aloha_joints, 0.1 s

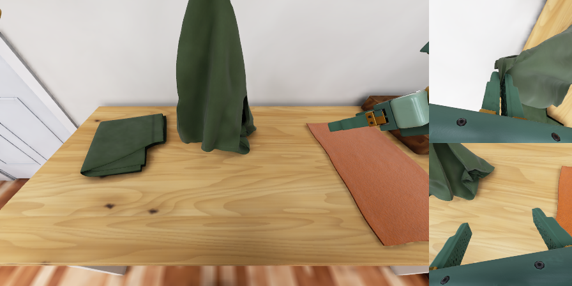R joints 115 86 -79 132 112 -80 48, 491 -308 1019, 60 28 -75, 40 -92 -2, 87. L joints 135 5 -69 67 108 -123 19, 626 11 1260, 75 0 -66, -65 -16 -74, 5. Torso joints 201. Base. Head 0 46. Camera 210 0 1235, 70 0 -72, 0 -100 0
[2.350, 0.079, -1.210, 1.176, 1.878, -2.147, 0.332, 0.04, 2.007, 1.502, -1.372, 2.298, 1.952, -1.389, 0.841, 0.79, 0.201, 0.000, 0.000, 0.000, 0.001, 0.797]

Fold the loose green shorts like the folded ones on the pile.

[2.397, 0.054, -1.166, 1.117, 1.769, -2.102, 0.198, 0.00, 1.996, 1.556, -1.367, 2.324, 1.942, -1.296, 0.744, 0.79, 0.201, 0.000, 0.000, 0.000, 0.001, 0.796]
